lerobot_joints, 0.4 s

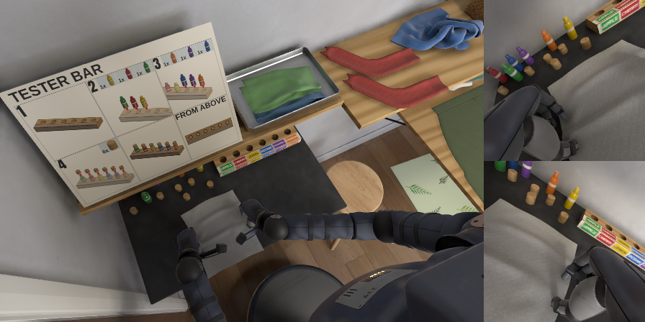R joints 20 5 -65 84 -13 -68 74, 443 76 16, 1 14 -99, 100 -3 1, 16, tips 15 26 124, 15 71 126, 6 43 74, -10 40 66, -22 39 60. L joints -10 14 2 100 22 -54 -1, 450 259 15, 0 -14 -99, -100 3 0, 19, tips 15 -21 125, 15 -68 125, 6 -43 74, -10 -40 66, -21 -39 60. Torso joints 820. Base. Camera 200 219 1085, 38 -20 -90, -47 -88 0
{"right_j1.pos": 19.5, "right_j2.pos": 4.8, "right_j3.pos": -64.7, "right_j4.pos": 84.2, "right_j5.pos": -13.0, "right_j6.pos": -67.7, "right_j7.pos": 74.3, "right_grip.pos": 17, "right_thumb_x.pos": 15.1, "right_thumb_y.pos": 26.1, "right_thumb_z.pos": 124.5, "right_index_x.pos": 14.6, "right_index_y.pos": 71.1, "right_index_z.pos": 125.8, "right_middle_x.pos": 6.3, "right_middle_y.pos": 43.3, "right_middle_z.pos": 74.4, "right_ring_x.pos": -9.8, "right_ring_y.pos": 40.2, "right_ring_z.pos": 65.9, "right_little_x.pos": -21.6, "right_little_y.pos": 39.0, "right_little_z.pos": 59.8, "left_j1.pos": -9.5, "left_j2.pos": 13.6, "left_j3.pos": 1.8, "left_j4.pos": 100.2, "left_j5.pos": 22.4, "left_j6.pos": -53.8, "left_j7.pos": -1.4, "left_grip.pos": 20, "left_thumb_x.pos": 14.6, "left_thumb_y.pos": -21.3, "left_thumb_z.pos": 124.6, "left_index_x.pos": 15.1, "left_index_y.pos": -68.0, "left_index_z.pos": 125.5, "left_middle_x.pos": 6.3, "left_middle_y.pos": -43.3, "left_middle_z.pos": 74.2, "left_ring_x.pos": -9.8, "left_ring_y.pos": -40.0, "left_ring_z.pos": 65.9, "left_little_x.pos": -21.4, "left_little_y.pos": -39.1, "left_little_z.pos": 59.7, "t1.pos": 820.0, "forward.pos": 0.0, "left.pos": 0.0, "turn_left.pos": 0.0}

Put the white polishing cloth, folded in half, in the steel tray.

{"right_j1.pos": 19.5, "right_j2.pos": 4.7, "right_j3.pos": -64.7, "right_j4.pos": 84.0, "right_j5.pos": -12.8, "right_j6.pos": -67.7, "right_j7.pos": 74.3, "right_grip.pos": 0, "right_thumb_x.pos": 19.2, "right_thumb_y.pos": 60.5, "right_thumb_z.pos": 111.1, "right_index_x.pos": 20.8, "right_index_y.pos": 35.1, "right_index_z.pos": 111.6, "right_middle_x.pos": 6.3, "right_middle_y.pos": 43.2, "right_middle_z.pos": 71.4, "right_ring_x.pos": -9.8, "right_ring_y.pos": 40.2, "right_ring_z.pos": 62.9, "right_little_x.pos": -20.6, "right_little_y.pos": 39.0, "right_little_z.pos": 57.8, "left_j1.pos": -9.6, "left_j2.pos": 13.5, "left_j3.pos": 1.7, "left_j4.pos": 99.8, "left_j5.pos": 22.5, "left_j6.pos": -53.2, "left_j7.pos": -1.6, "left_grip.pos": 0, "left_thumb_x.pos": 19.7, "left_thumb_y.pos": -62.5, "left_thumb_z.pos": 108.4, "left_index_x.pos": 21.7, "left_index_y.pos": -31.3, "left_index_z.pos": 108.7, "left_middle_x.pos": 6.3, "left_middle_y.pos": -43.3, "left_middle_z.pos": 71.2, "left_ring_x.pos": -9.9, "left_ring_y.pos": -40.0, "left_ring_z.pos": 62.9, "left_little_x.pos": -20.4, "left_little_y.pos": -39.1, "left_little_z.pos": 56.7, "t1.pos": 819.6, "forward.pos": 0.1, "left.pos": 0.0, "turn_left.pos": 0.0}
